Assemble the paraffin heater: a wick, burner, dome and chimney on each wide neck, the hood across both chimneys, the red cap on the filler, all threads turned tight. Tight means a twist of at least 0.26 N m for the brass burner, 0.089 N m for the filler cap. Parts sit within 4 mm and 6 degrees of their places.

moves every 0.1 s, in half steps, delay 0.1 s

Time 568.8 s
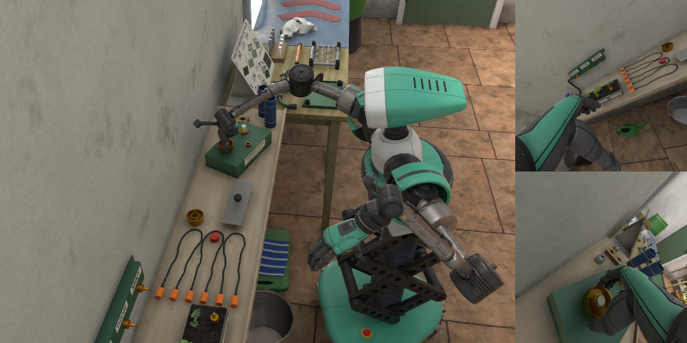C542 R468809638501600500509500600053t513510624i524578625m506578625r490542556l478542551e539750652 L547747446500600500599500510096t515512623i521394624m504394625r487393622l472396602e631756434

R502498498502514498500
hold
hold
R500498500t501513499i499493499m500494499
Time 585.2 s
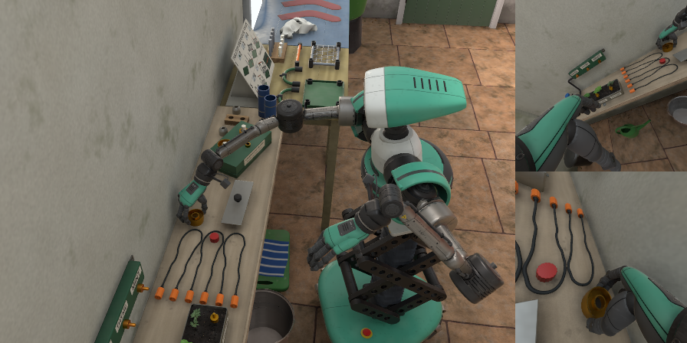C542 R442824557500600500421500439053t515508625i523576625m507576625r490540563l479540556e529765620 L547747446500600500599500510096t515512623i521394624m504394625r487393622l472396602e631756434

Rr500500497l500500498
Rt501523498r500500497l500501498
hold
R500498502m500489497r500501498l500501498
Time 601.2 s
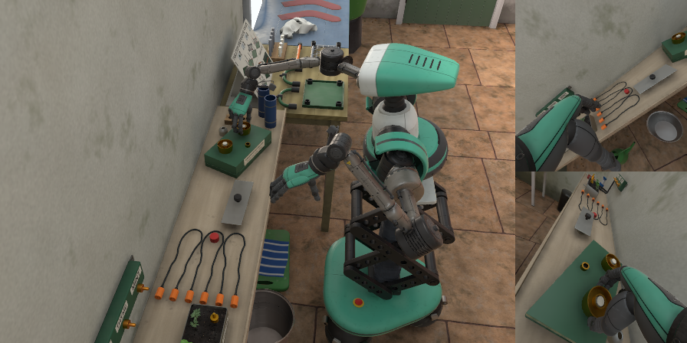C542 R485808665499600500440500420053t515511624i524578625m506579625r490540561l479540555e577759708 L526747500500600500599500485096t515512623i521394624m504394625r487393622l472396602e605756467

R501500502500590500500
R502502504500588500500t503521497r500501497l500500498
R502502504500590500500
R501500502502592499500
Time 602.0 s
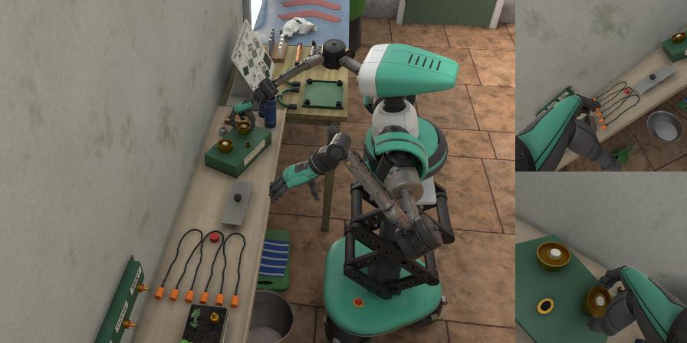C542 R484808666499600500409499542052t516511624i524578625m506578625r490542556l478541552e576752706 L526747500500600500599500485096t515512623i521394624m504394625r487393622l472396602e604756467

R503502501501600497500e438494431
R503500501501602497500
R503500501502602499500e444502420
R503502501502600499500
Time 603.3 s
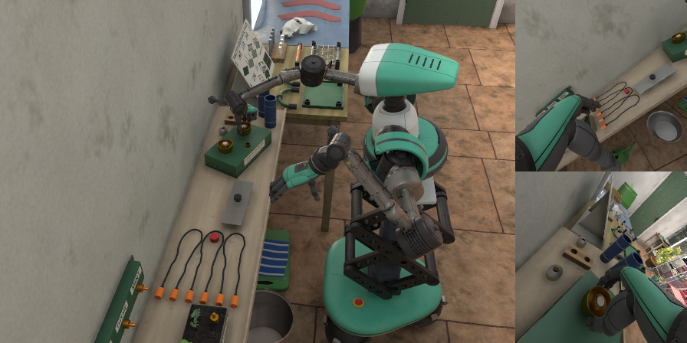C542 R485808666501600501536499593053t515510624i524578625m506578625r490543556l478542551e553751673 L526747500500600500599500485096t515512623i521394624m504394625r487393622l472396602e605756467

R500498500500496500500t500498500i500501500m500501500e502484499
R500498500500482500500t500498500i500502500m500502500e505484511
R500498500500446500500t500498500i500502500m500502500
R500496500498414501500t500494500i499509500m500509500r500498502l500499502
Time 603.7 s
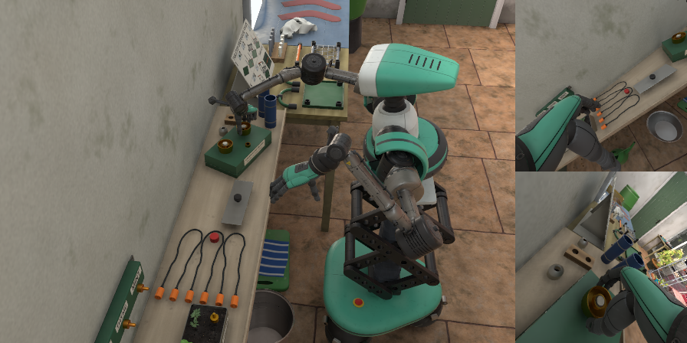C542 R485808666501600501526499597058t516507624i525580625m506580626r490543556l478542551e555747677 L526747500500600500599500485096t515512623i521394624m504394625r487393622l472396602e605756467

R501500502497402499500t499497500i499509500r500499504l501497503
R500498500499400498500t499499500i499506500m500506500r500498507l500498505
R499500498500400500500t499502500m500501500
R501500497500402500500r500500504e559494572
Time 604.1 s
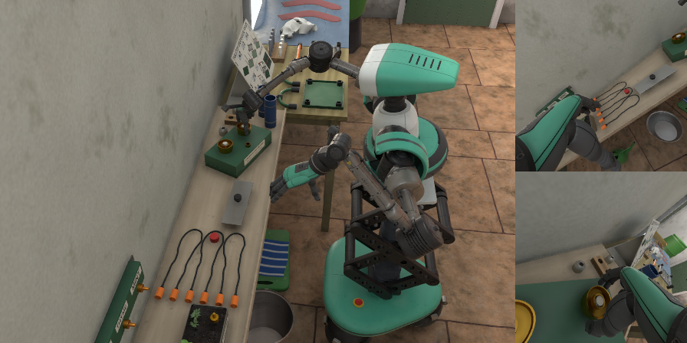C542 R485808666501600501464499593070t515504624i524589626m506588626r490541560l479539554e562744690 L526747500500600500599500485096t515512623i521394624m504394625r487393622l472396602e605756467

R502500499500402500500t500501500r500500502l501500502
R502498499497400499500r500500502e560506561
R500500500497400499500r500500502l501500502
R500498500498404501500r500500502l500500502
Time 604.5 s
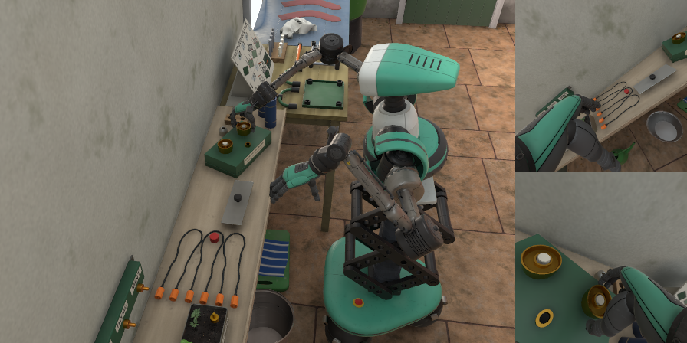C542 R485808665500600502406500535068t515505624i523589626m506588626r490541564l479539558e578745706 L526747500500600500599500485096t515512623i521394624m504394625r487393622l472396602e605756467

R500500500498410501500r500499501
R499500503497416499500r500499501e521514517
R499500503497420499500
R498498501498422501500
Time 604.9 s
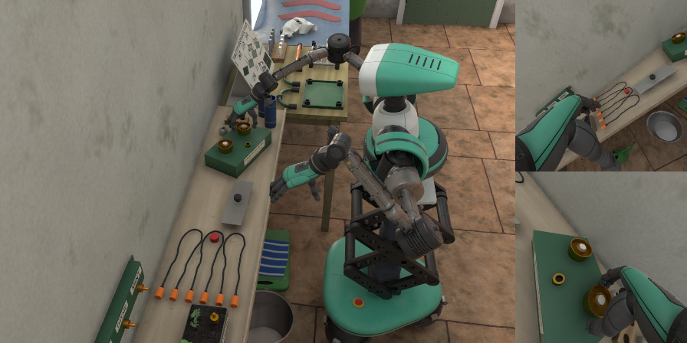C542 R485808665499600502405500470068t515505624i523589626m506588626r490540566l479539560e583749711 L526747500500600500599500485096t515512623i521394624m504394625r487393622l472396602e605756467

R498500501498418501500e482552495
R498500501499408498500
R501502502499402498500
R499498498500400500500
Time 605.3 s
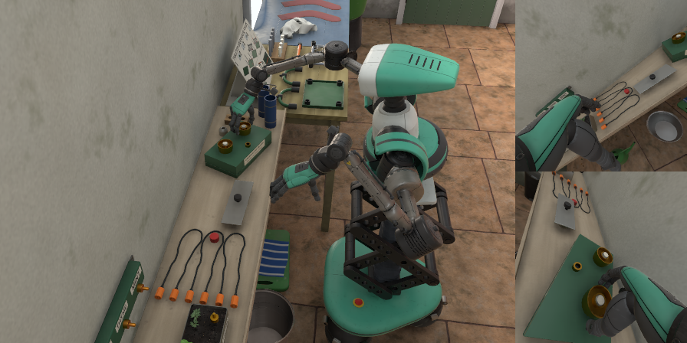C542 R485808665499600501434500425068t515505624i523589626m506588626r490540566l479539560e579756709 L526747500500600500599500485096t515512623i521394624m504394625r487393622l472396602e604756467

R501500497500402500500
R502500499500406500500
R501500502500418500500
R500500500502452499500
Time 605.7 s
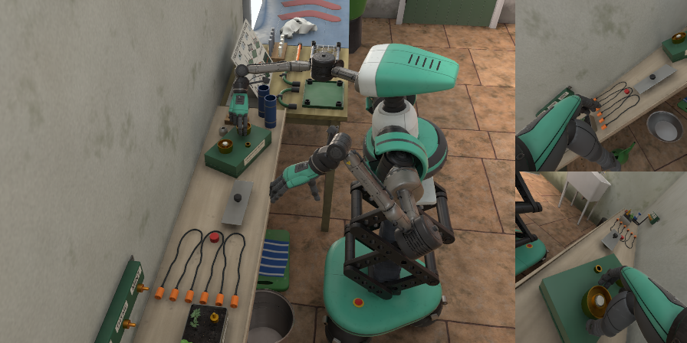C542 R485808665499600499500499400068t515505624i523589626m506588626r490540566l479539560e564761695 L526747500500600500599500485096t515512623i521394624m504394625r487393622l472396602e604756467

R500498500502484499500
hold
R501498502502500499500
hold
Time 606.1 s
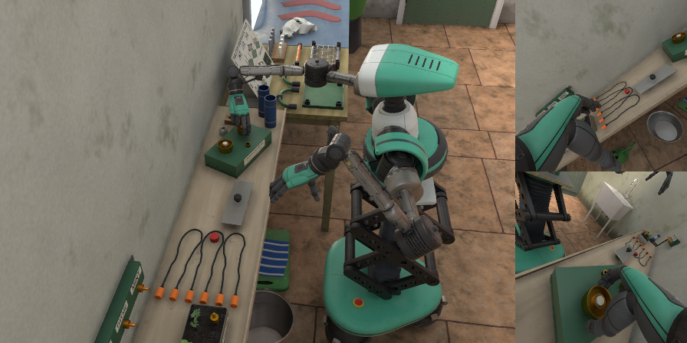C542 R485808665499600498521498402068t515505624i523589626m506588626r490540566l479539560e559761686 L526747500500600500599500485096t515512623i521394624m504394625r487393622l472396602e604756467

hold
Rt500504500i500497500m500497500
R500500500500502500500t500505500i500496500m500495500
Rt500505500i500496500m500495500
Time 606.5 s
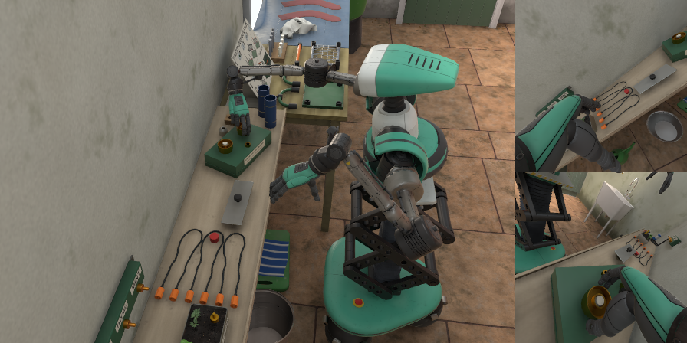C542 R485808665499600499522499402067t515506624i523588626m506588626r490540566l479539560e558760686 L526747500500600500599500485096t515512623i521394624m504394625r487393622l472396602e604756467

R502500499500502500500t500505500i500496500m500495500
R502500499500504500500t500505500i500495500m500495500
Rt501500500m500494500
R500500500500502500500t501499500i500495500m500498500
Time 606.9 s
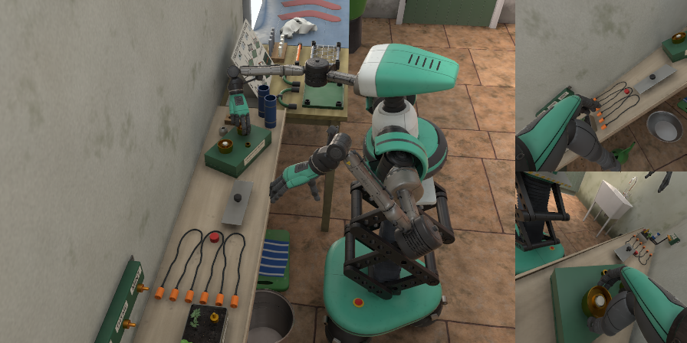C542 R485808665499600499519499402056t514510624i523582626m506581626r490540566l479539560e559761687 L526747500500600500599500485096t515512623i521394624m504394625r487393622l472396602e604756467

Ri500495500m500500499
R500500500500502500500t500502500i500500499m500499499
R500500500500510500500t501510500i500497500m500494499r500500499l500500499e511494515
R501502502501544502500t501519498i499493499m500491498r500500497l501500497e540494559
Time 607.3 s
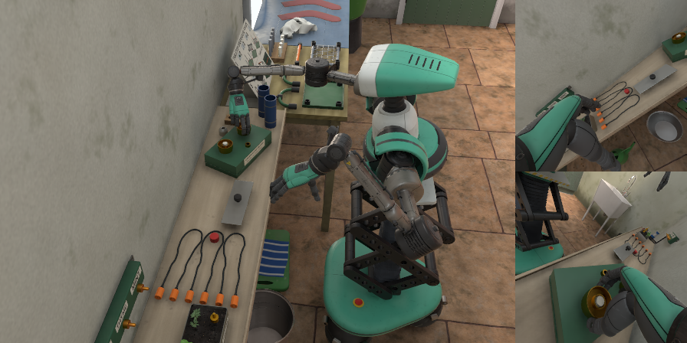C542 R485808665499600499518499402056t515508624i524579625m506580625r490540566l479539560e559761687 L526747500500600500599500485096t515512623i521394624m504394625r487393622l472396602e604756467

R500500500501580502500t502524497i499490499m500489498
R503500501500600500500i499490499r500500497
R503502501498608501500t503523497i499489499m500488498r500500497l501500497e581484578
R500502500499602503500m500487497r500500497
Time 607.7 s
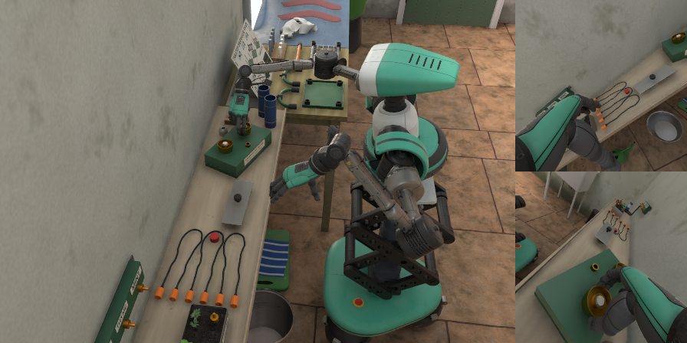C542 R485808665499600500469500405053t513511624i524579625m506579625r490540563l479539557e571760702 L526747500500600500599500485096t515512623i521394624m504394625r487393622l472396602e605756467

R502500499499592503500r500500497
R502502499500586500500r500500497l500500498
R502502499500586500500
R502502499500586500500
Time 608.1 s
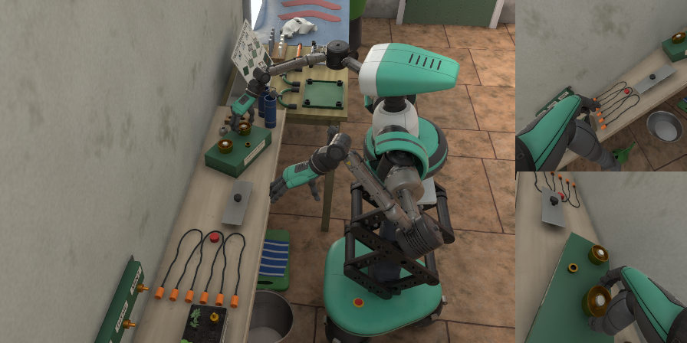C542 R485808665499600500415499448052t513512624i524579626m506579625r491540560l479539554e582754711 L526747500500600500599500485096t515512623i521394624m504394625r487393622l472396602e605756467

R502502499502590499500t505522497i498488498r499501498l500501499
R502502499502598499500
R500502500503606501500
R500500500503610501500r500501499l500501499
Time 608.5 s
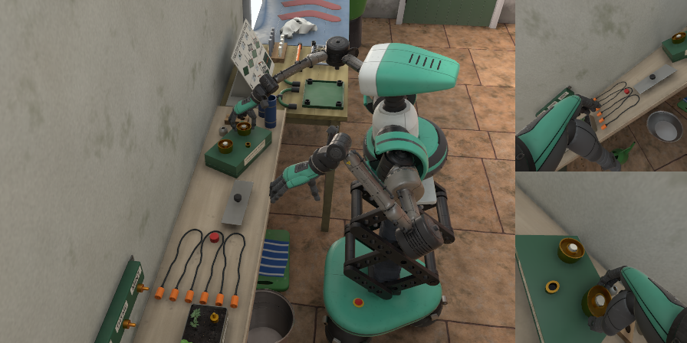C542 R485808666500600500402500522052t514512624i524579625m506579625r490540557l479540552e578750707 L526747500500600500599500485096t515512623i521394624m504394625r487393622l472396602e605756467

R501500502502610499500
R500502500502612499500e429492425
R500502500502612499500r500502499l500501499e432490417
R500500500502612499500
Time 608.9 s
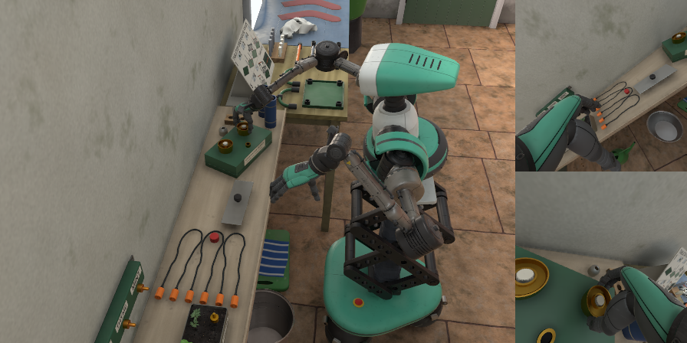C542 R485809666500600500449500586052t515511624i523579625m506578625r490541557l478541551e564749693 L526747500500600500599500485096t515512623i521394624m504394625r487393622l472396602e605756467

R500500500502612499500e441516408
R501502502504612498500e448506398
R500502500504586498500e466494414
R500500500502544499500
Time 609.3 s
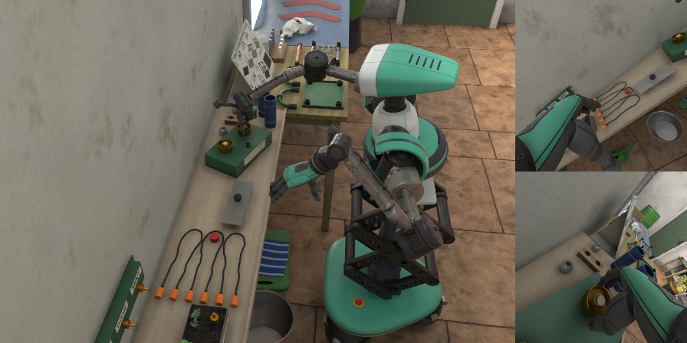C542 R485809666501600500526499597052t515511624i523579625m506578625r490543556l478542551e554750675 L526747500500600500599500485096t515512623i521394624m504394625r487393622l472396602e605756467

hold
hold
hold
Rt501512499i500495500m500494499
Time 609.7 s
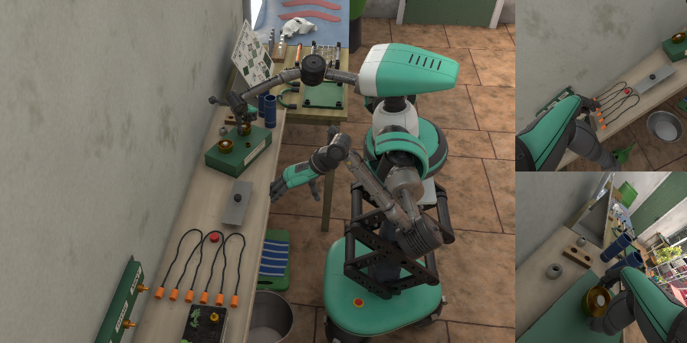C542 R486809666501600500536500593052t515511624i523579625m506578625r490543556l478542551e553750673 L526747500500600500599500485096t515512623i521394624m504394625r487393622l472396602e605756467

R500498500500498500500t499500500i500499500m500499500
Rt500499500i500501500m500501500
R498498501500490500500t500498500i500501500m500501500
R498496501500456500500t500499500i500502500m500502500
R500498500500422500500t500498500i500503500m500503500
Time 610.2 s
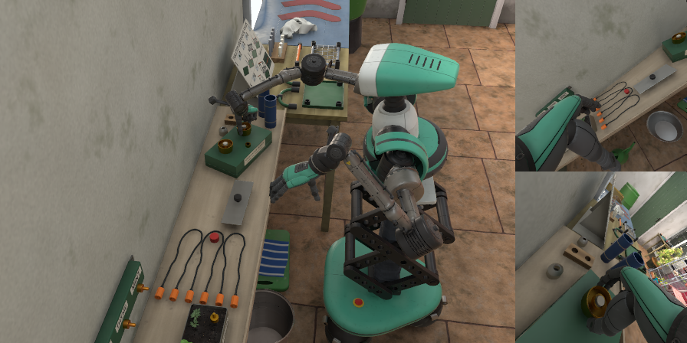C542 R485809666501600500533500594057t515509624i524580625m506580625r490543556l478542551e554750674 L526747500500600500599500485096t515512623i521394624m504394625r487393622l472396602e605756467

R500498500500404500500t500495500i500507500m501509500r500500503l500499503e543470575
R500500500500400500500t500496500r500499504
R502500499500402500500t500498500m500505500r500498507l501498506e552480573
R502500499500402500500t500501500m500501500l500499503
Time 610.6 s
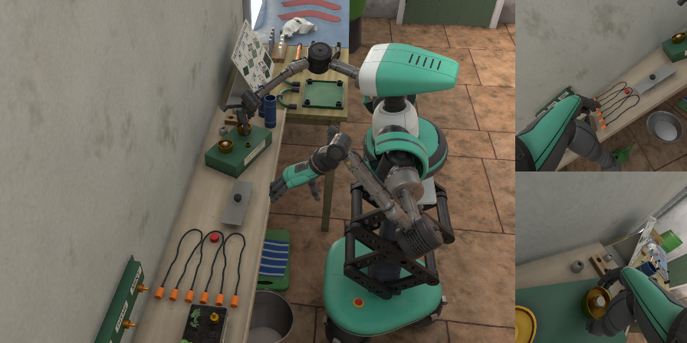C542 R485808666501600501469499595067t515505624i524586626m506587625r490542558l478541553e562744689 L526747500500600500599500485096t515512623i521394624m504394625r487393622l472396602e605756467

R501500497499402498500r500500503l500500503
R501500497497400499500r500500502l500500502e562506564
R502500499498400501500r500500502
R500500500498402501500
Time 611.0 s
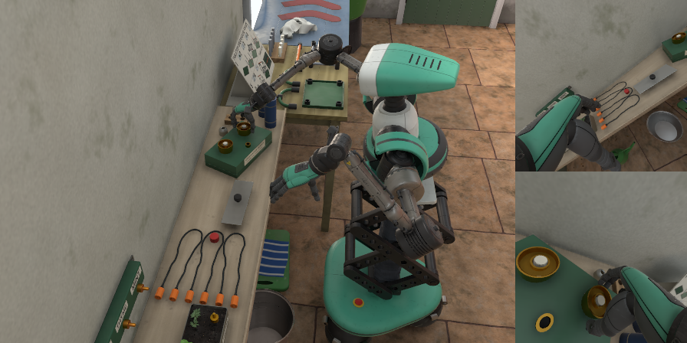C542 R485808665500600502413500549068t515505624i524588625m506588625r490541563l478540557e574744703 L526747500500600500599500485096t515512623i521394624m504394625r487393622l472396602e605756467

R500498500497408499500r500500502l501500501e538514531
R499498503497416499500r500499501
R499500503498420501500
R500504500497420499500l500499501
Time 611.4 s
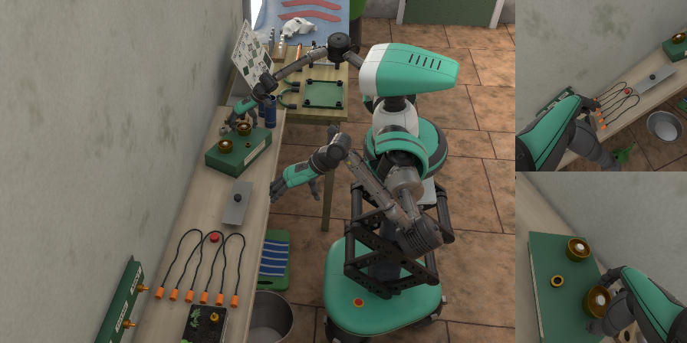C542 R485808665499600501402500482068t515505624i524588625m506588625r490541566l479540558e582747710 L526747500500600500599500485096t515512623i521394624m504394625r487393622l472396602e605756467

R498500501497418499500
R498500501500414500500e471546484
R500500500500408500500
R502502499499402498500
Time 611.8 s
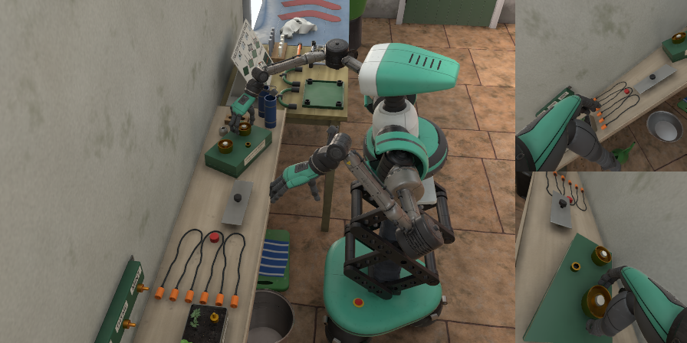C542 R485808665499600501430500429068t515505624i524588625m506588625r490540566l479539559e580755709 L526747500500600500599500485096t515512623i521394624m504394625r487393622l472396602e605756467

R500500500500400500500
R500500500500404500500
R500500500500410500500
R502498499500438500500
